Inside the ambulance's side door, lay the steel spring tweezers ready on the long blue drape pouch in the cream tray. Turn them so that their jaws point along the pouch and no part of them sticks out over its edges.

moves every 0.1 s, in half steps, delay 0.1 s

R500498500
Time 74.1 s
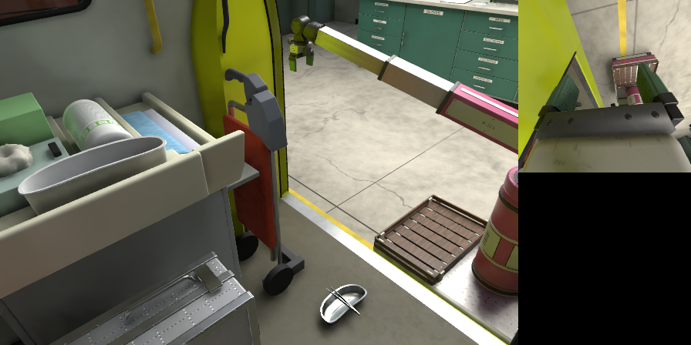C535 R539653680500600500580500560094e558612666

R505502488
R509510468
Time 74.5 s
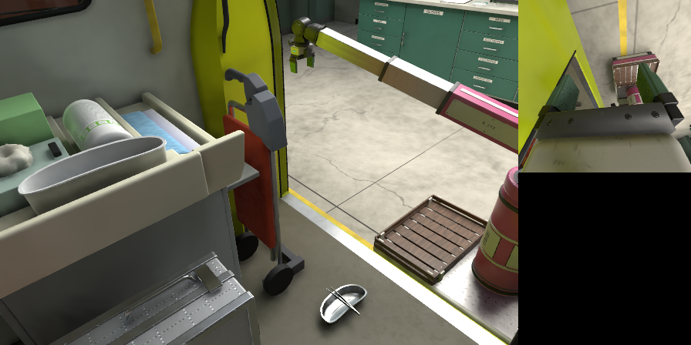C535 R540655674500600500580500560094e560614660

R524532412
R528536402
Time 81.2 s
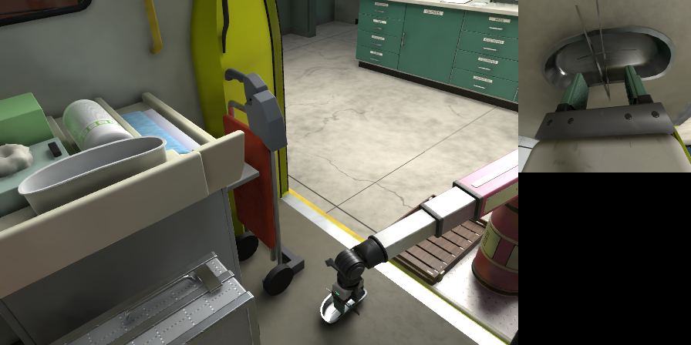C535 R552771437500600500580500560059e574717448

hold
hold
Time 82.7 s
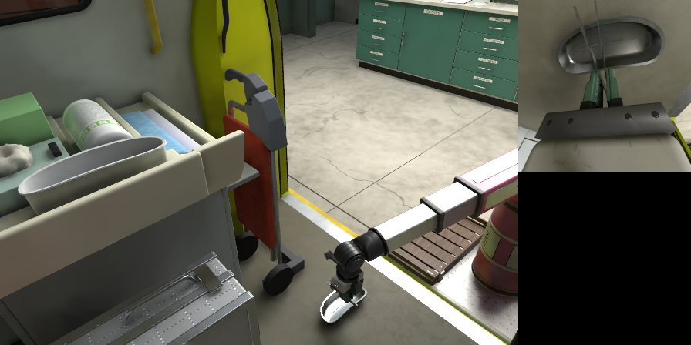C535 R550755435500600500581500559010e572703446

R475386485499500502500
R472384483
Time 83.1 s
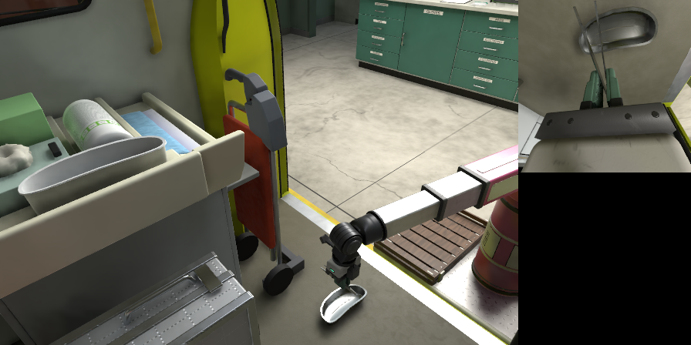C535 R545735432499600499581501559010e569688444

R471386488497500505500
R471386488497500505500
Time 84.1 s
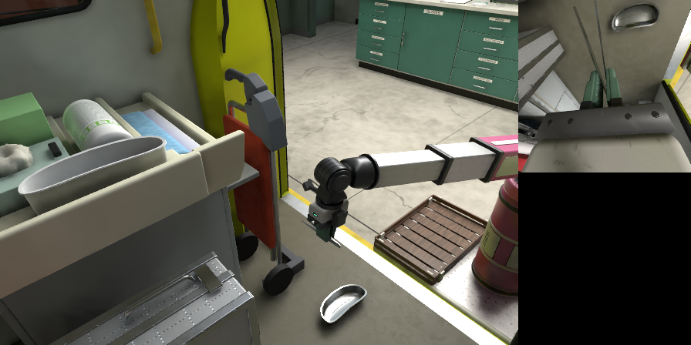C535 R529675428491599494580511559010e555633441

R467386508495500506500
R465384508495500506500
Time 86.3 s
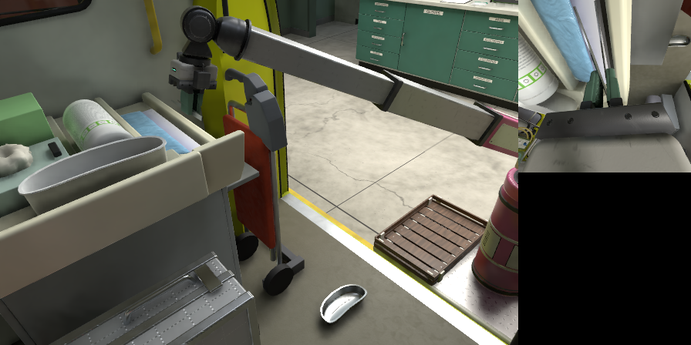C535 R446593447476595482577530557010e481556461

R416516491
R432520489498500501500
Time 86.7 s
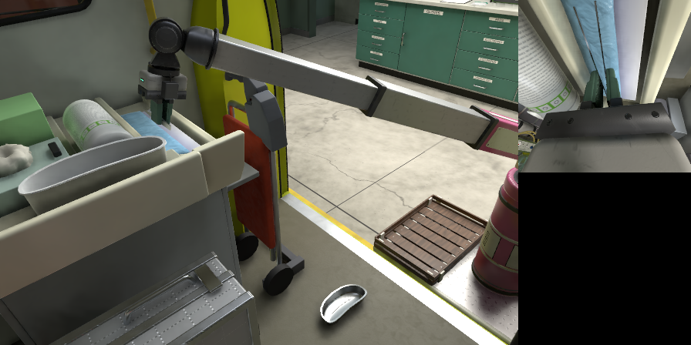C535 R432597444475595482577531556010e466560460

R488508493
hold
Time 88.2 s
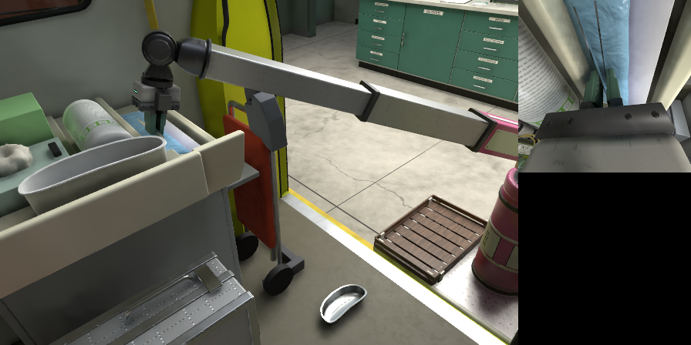C535 R429602443475595482576531556010e464565458

R501508502
R501508502
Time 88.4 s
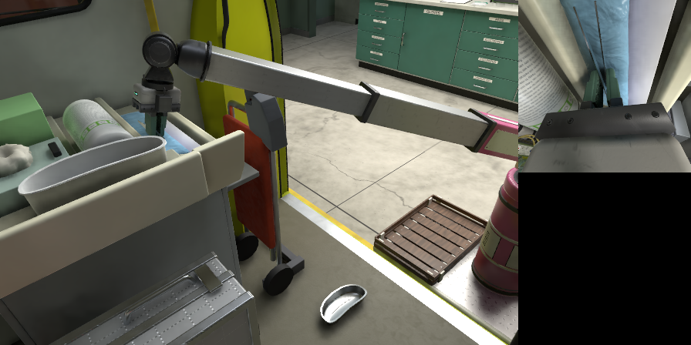C535 R429603443475595482576531556010e464566458

R502508501
R502508501
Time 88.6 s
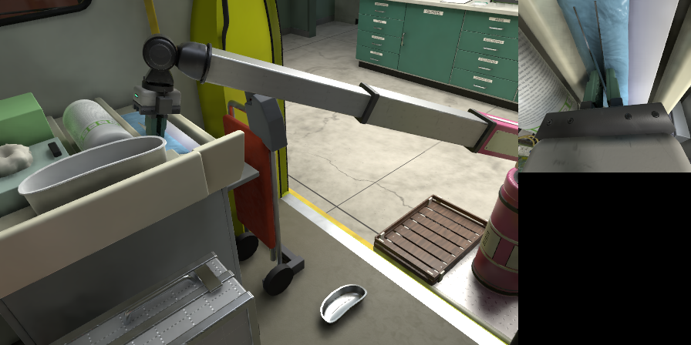C535 R429604443475595482576531556010e464567458

R501494502
hold
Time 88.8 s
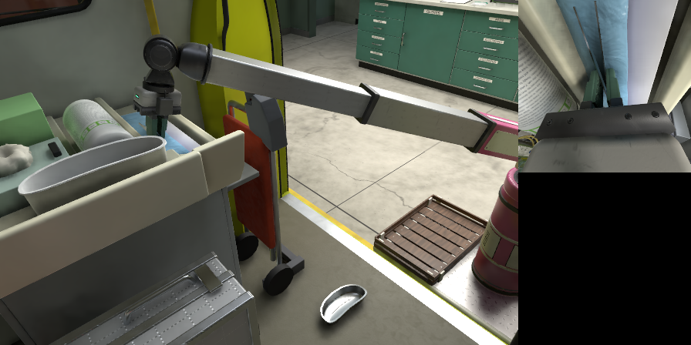C535 R429604443475595482576531557010e464567458

hold
hold
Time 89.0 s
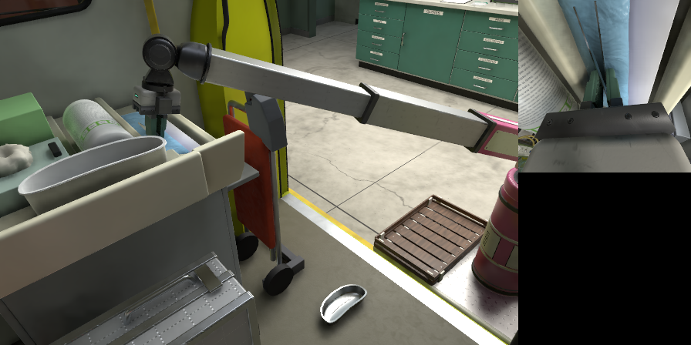C535 R429604443475595482576531556010e464566458

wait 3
R502496501500500500510
R502494501500500500514
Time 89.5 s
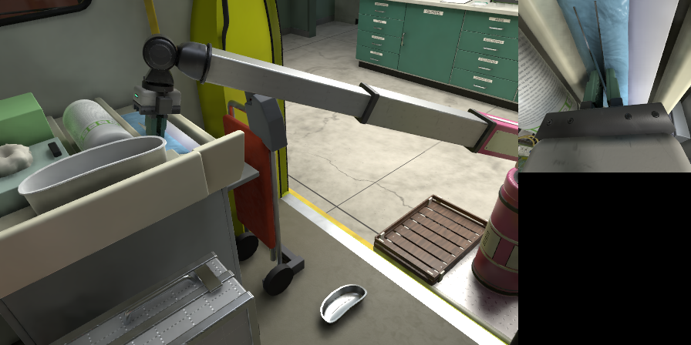C535 R429604443475595482576531556010e464566458

hold
R501496504
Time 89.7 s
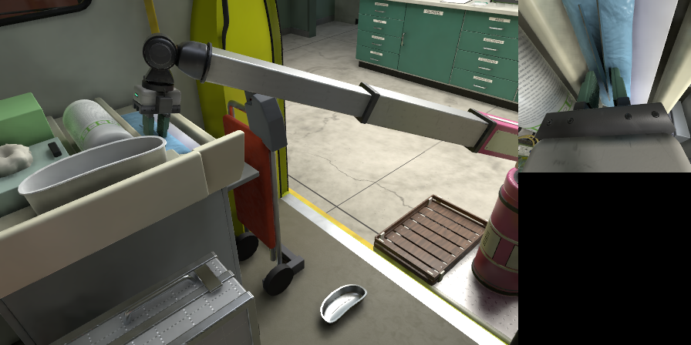C535 R430603443475595482576531557024e464566458

R504484505
R511466509500500500505
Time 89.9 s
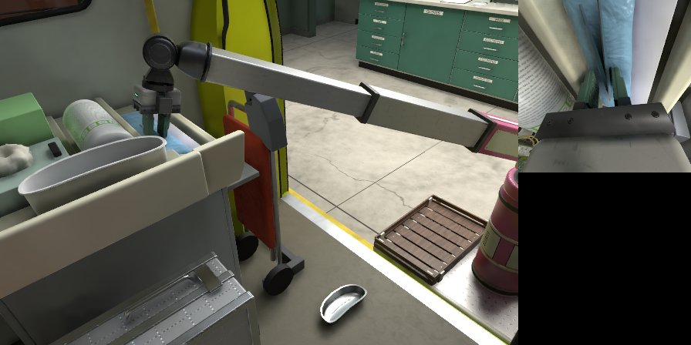C535 R430603443475595482577531557024e464565458

R525448514
R537436518499500502530
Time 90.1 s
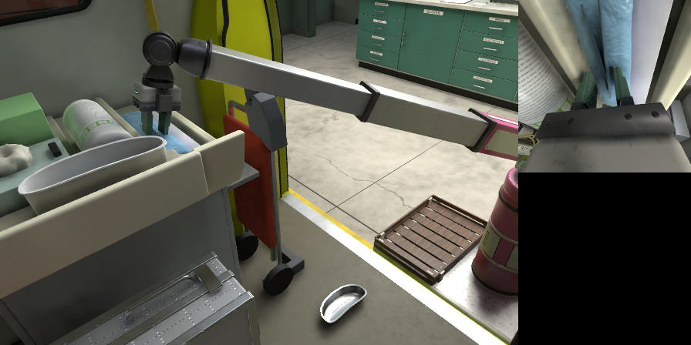C535 R431599443475595482577531557029e466561459

R554428522495500506500
R570424525494500508523
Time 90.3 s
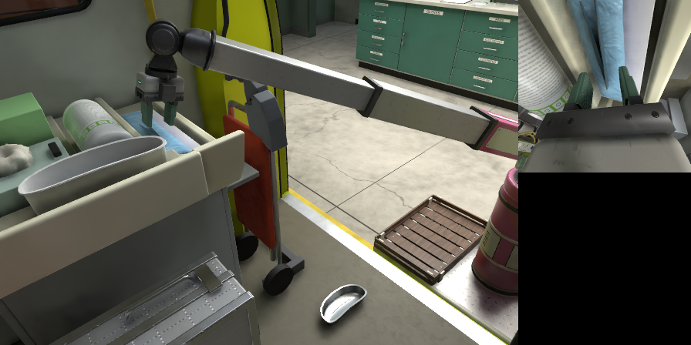C535 R435593445474595481576532556059e472555461

R576430526494500508500
R572436525494500508513
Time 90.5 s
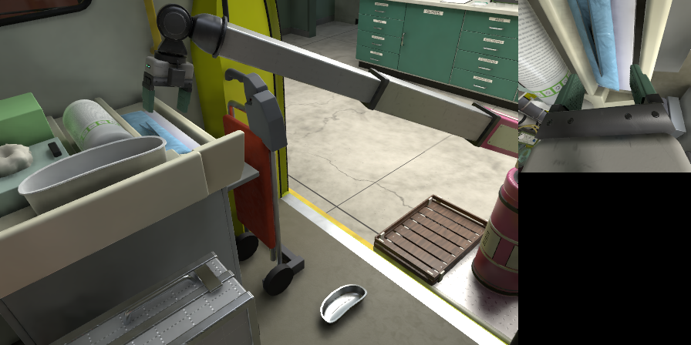C535 R442586448472594479575535556081e480549464

R560446520494500508500
R546456516
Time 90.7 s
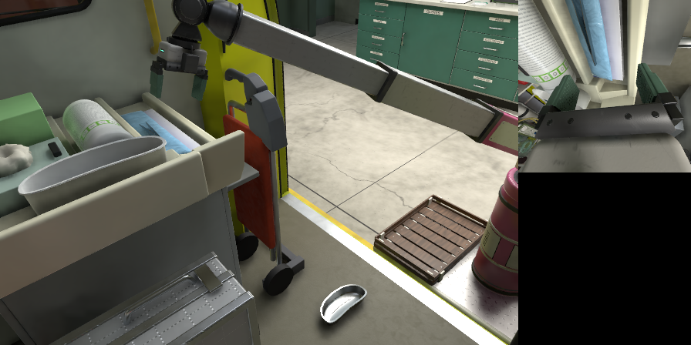C535 R449580450469592477574538555094e488545467

R526474509
hold
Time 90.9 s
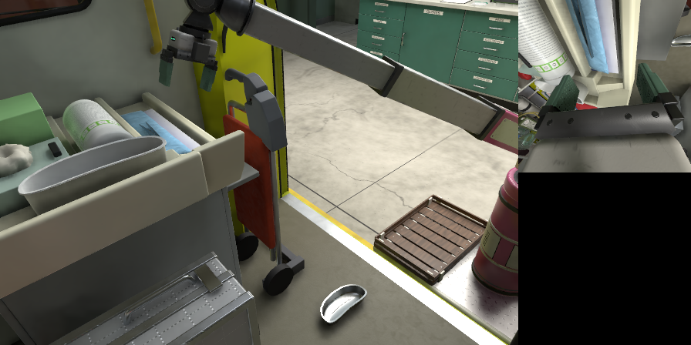C535 R453576451467592476574540554094e491543468

hold
hold
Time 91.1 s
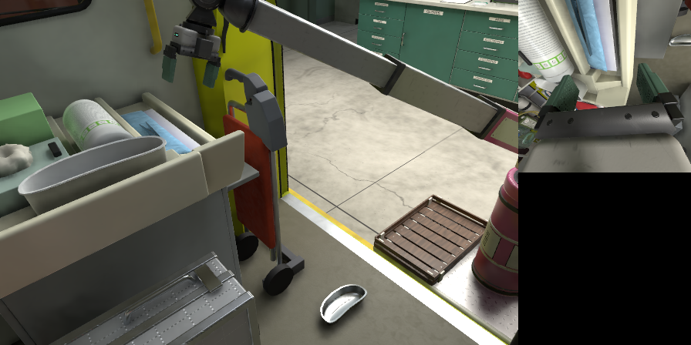C535 R453576451468592476574540554094e491543468

hold
hold
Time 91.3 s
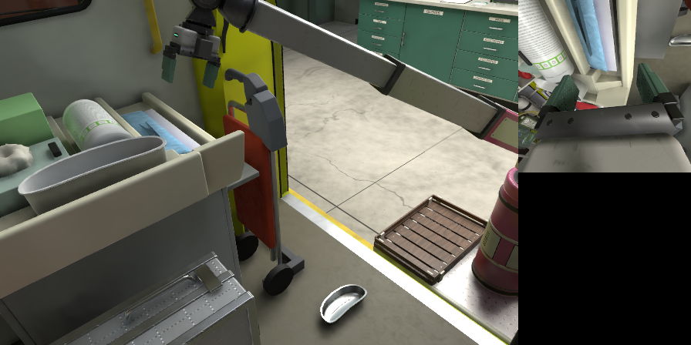C535 R453576451468592476574540555094e491543468

hold
hold
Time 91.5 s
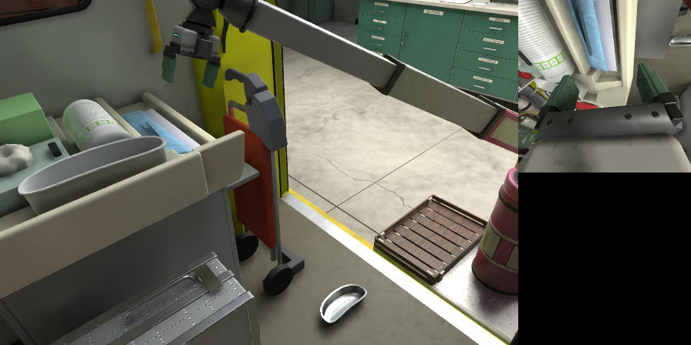C535 R453576451468592476574540555094e491543468

hold
hold
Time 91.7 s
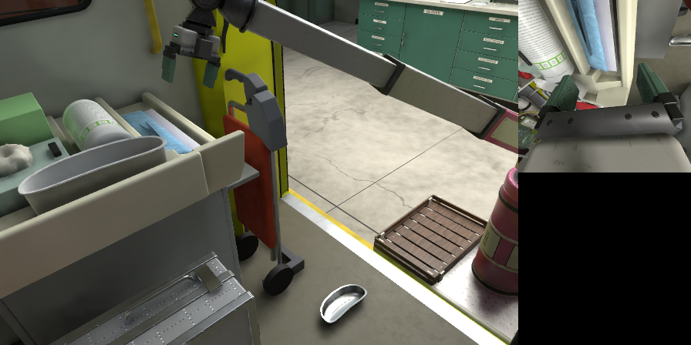C535 R453576451468592476574540555094e491543468

hold
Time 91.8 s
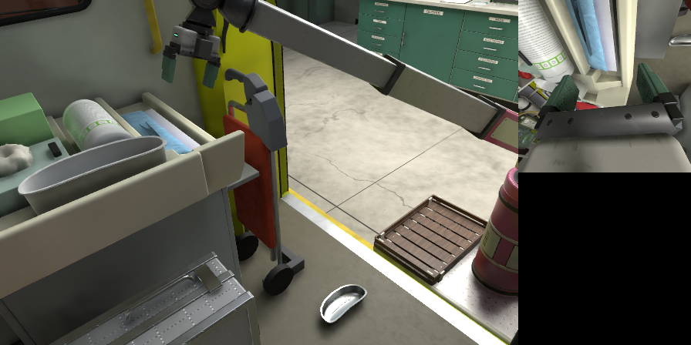C535 R453576451468592476574540555094e491543468

hold
hold
hold
hold
hold
hold
hold
hold
R502496501498500501500
done
